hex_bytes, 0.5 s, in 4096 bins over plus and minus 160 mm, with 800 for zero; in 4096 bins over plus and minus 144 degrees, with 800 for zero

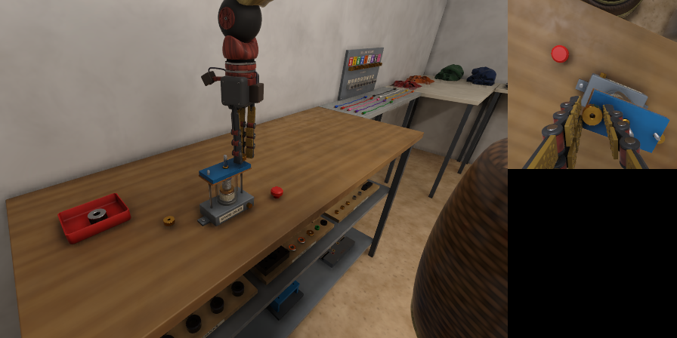R -26 260 548, 0 100 0, -38 0 -92, 28. Camera 409, 1 49 87, 100 -1 0

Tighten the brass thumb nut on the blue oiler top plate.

8008068018007FE74DBE8
